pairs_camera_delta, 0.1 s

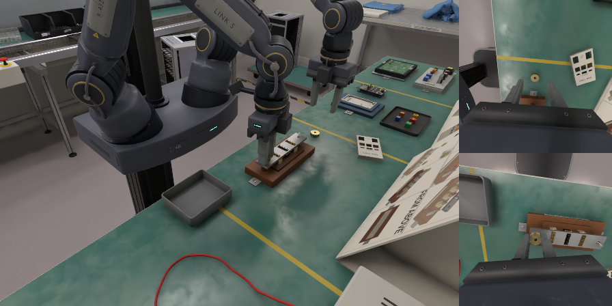R 84 5 673, 0 81 58, 51 -50 70, 23. L 259 -133 806, -1 81 59, 73 40 -55, 50. Base. Camera 461, 0 -81 -59

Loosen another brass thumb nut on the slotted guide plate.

R: position x=+0 y=-1 z=+1 rotation rx=+0.3 ry=-23.2 rz=-16.6 grip=-6 | L: position x=+0 y=+0 z=+0 | base forward=+0 left=+0 turn_left=+0.0
